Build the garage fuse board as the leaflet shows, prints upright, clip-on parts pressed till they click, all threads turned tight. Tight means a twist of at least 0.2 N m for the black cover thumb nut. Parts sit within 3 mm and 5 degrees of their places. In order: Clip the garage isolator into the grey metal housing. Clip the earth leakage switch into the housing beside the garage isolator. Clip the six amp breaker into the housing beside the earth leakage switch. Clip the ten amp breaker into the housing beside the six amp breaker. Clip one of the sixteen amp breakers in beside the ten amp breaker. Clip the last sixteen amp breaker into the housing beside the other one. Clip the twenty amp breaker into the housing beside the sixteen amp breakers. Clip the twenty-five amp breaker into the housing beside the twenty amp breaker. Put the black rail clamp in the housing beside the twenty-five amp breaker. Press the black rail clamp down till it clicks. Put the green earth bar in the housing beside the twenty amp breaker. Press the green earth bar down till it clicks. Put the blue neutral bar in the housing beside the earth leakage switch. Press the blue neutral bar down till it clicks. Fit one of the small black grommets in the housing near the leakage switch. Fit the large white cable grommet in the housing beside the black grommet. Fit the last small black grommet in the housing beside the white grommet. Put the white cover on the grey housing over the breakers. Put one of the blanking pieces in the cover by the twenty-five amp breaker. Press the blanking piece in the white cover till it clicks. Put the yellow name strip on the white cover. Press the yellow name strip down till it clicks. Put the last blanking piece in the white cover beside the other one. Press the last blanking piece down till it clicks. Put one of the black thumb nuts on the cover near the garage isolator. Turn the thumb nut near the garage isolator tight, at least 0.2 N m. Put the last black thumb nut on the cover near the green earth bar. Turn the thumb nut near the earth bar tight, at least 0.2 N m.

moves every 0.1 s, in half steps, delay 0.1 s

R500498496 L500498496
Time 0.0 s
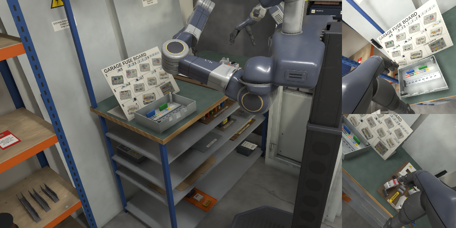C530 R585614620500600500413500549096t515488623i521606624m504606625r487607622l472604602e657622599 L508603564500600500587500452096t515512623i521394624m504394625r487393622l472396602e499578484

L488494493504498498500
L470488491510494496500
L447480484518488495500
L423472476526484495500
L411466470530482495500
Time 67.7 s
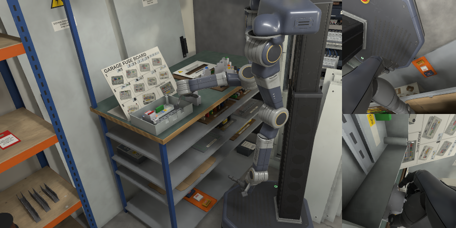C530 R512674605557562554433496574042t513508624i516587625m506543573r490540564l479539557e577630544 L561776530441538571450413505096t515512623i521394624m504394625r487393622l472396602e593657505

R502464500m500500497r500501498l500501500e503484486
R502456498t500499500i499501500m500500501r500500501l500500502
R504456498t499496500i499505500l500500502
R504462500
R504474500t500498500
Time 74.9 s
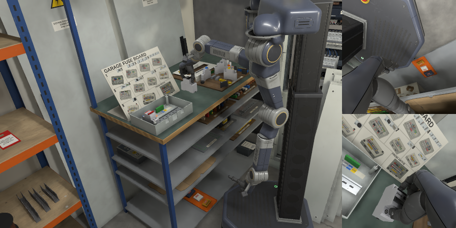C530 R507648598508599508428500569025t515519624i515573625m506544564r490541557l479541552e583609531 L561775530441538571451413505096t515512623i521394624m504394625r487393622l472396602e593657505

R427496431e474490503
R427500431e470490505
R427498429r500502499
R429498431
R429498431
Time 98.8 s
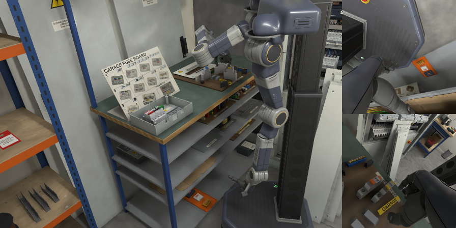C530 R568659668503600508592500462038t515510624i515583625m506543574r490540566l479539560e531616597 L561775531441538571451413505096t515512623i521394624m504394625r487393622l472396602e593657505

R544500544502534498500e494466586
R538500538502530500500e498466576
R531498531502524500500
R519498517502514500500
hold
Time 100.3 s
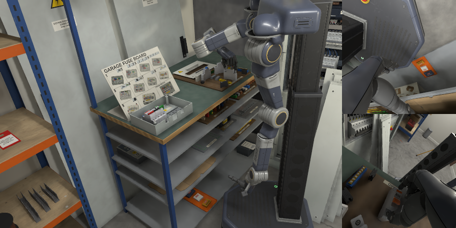C530 R579670679507599507576499435038t515510624i515583625m506543574r490540566l479539560e533614618 L561775531441538571450413505096t515512623i521394624m504394625r487393622l472396602e593657505

hold
R502498498
Rt500504500i500496500
Rt500505500i500495500
Rt500505500i500495500
Rt500504500i500495500
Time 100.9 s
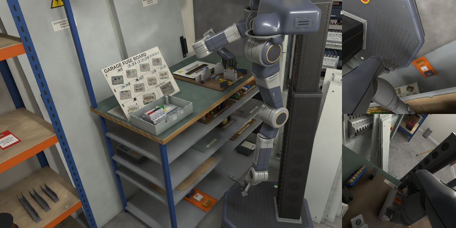C530 R579670680507599507576499435032t515514624i515579626m506543574r490540566l479539560e533615619 L561775531441538571451413505096t515512623i521394624m504394625r487393622l472396602e593657505

Rt500504500i500495500
Ri500494500
Rt500504500i500494500
Rt501503500i501496499
Rt501509499i502491498m500500498r500501498l500500498
Rt501515498i502486497m500500497r500500497
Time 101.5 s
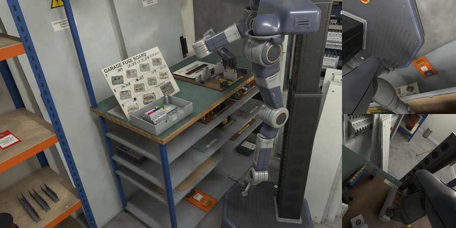C530 R579670680507599507576499435026t515517624i515574626m507543574r490540566l479539560e533615619 L561775531441538571451413505096t515512623i521394624m504394625r487393622l472396602e593657505

Rt501516497i501485497m500500497r500500497l501500497
R502496498t501517497i501484497m500500497r500500497
R502488498t501516497m500500497r500500497l501501497
R502470498m500500497r500500497e492482500
R500450498m500500497r500500497l500500498e490474504
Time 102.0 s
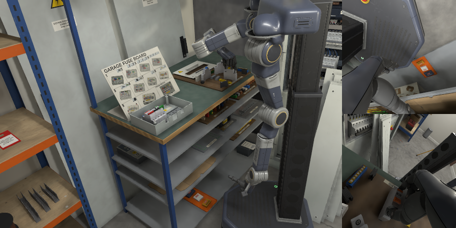C530 R579669680507599507576500435025t515518624i515573625m507543569r490540562l479539556e533614619 L561775531441538571451413505096t515512623i521394624m504394625r487393622l472396602e593657505

R500426496m500500497r500500497l500500498e488470499
R498412494500496500500e480450495
R485418481500486500500m500500497r500501498l500501498e473440471
R472434465500476500500e477458441
R464458456500468500500e484486417
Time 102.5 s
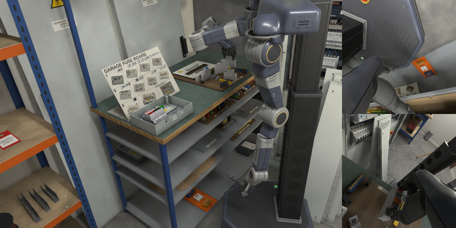C530 R577651678506599508579500438025t515518624i515573625m507543565r491540558l479540552e528603616 L561775531441538571451413505096t515512623i521394624m504394625r487393622l472396602e593657505

R462482452500464498500m500502499r499501499l500501499e492500412
R462494452500464498500
R460498454500466500500
R460498454500466500500r500502499
R460498454500464500500
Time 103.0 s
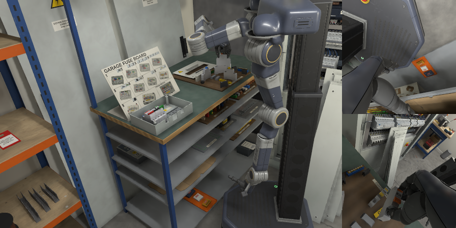C530 R566645666504599510594500467026t515518624i515573625m507545563r490541556l478541551e526602592 L561775531441538571450413505096t515512623i521394624m504394625r487393622l472396602e593657505

R460500454500464500500e522502417
R460500454500464500500
R460498452498464500500
R460498454498464500500
R460498454500464502500
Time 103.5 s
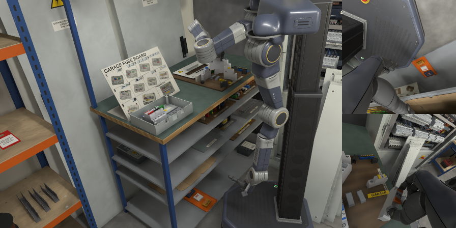C530 R554645653501599510600499502026t515518624i515573625m507545563r490543556l478541551e533604569 L561776531441538571450413505096t515512623i521394624m504394625r487393622l472396602e593657505

R460498454500464502500e541500436
R460498454500466500500e543500440
R460500456500466500500e542500448
R460500456500464500500e544500452
R462500454498464500500e544500456
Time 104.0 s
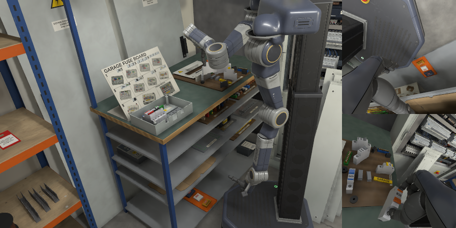C530 R542645641497599510593499536026t515518624i515573625m507545563r490543556l478541551e545605552 L561775530441538571450413505096t515512623i521394624m504394625r487393622l472396602e593657505

R462498454500464500500e546504460
R460498456500464500500e544502464
R460498456500464502500e541510474
R460498456500464502500e541516478
R460500456500464500500e539510480
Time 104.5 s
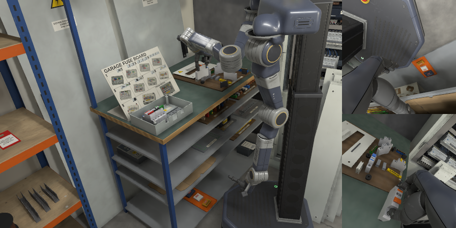C530 R529645627493599508573500568026t515518624i515573625m507545563r490543556l478541551e560607540 L561776530441538571450413505096t515512623i521394624m504394625r487393622l472396602e593657505

R460500456500464500500
R460498456498464500500
R460498456498464500500
R460498456500464502500
R462500456500466502500e527500487
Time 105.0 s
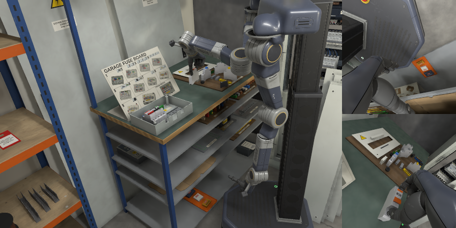C530 R517645614491600505545500589026t515518624i515573625m507545563r490543556l478541551e569608536 L561776530441538571450413505096t515512623i521394624m504394625r487393622l472396602e593656505

R460498456500464500500e523494487
R460498456500464500500t500516497e521496489
R460498456500464502500e518498493
R460498456500464502500e516500495
R460498456500464500500e512498495
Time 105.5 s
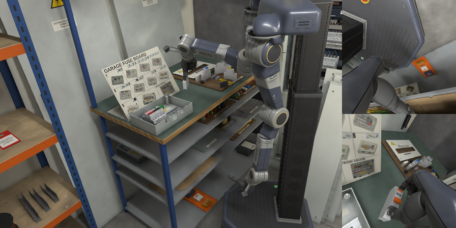C530 R505645601490599502512499599026t514518624i515573625m507545563r490543556l478541551e574608533 L561775530441538572450413505096t515512623i521394624m504394625r487393622l472396602e593657505

R462500456500464500500e512498495
R460498456500464502500e508496496
R460498456500464502500
R460498456500464500500
R462498458500464500500
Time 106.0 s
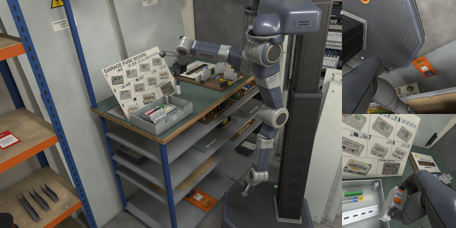C530 R493645589490599499477499597026t514518624i515573625m507545563r490543556l478541551e576607532 L561776530441538571450413505096t515512623i521394624m504394625r487393622l472396602e593657505

R460498458498466502500
R460498456498466502500e494488498
R460498456500464500500e494486498
R460498456500464500500e492490500
R460502458500464502500e488492501
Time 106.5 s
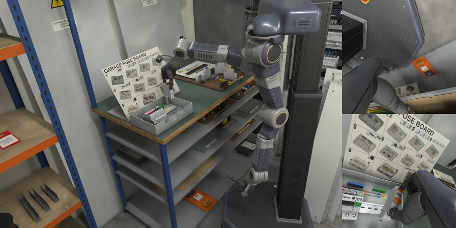C530 R483645577491600495449500586026t514518624i515573625m507545563r490543556l478541551e575605532 L561776530441538572450413505096t515512623i521394624m504394625r487393622l472396602e593657505

R464506460500466502500
R475510471500476502500
R487514483498486500500
R494508494498492500500
hold
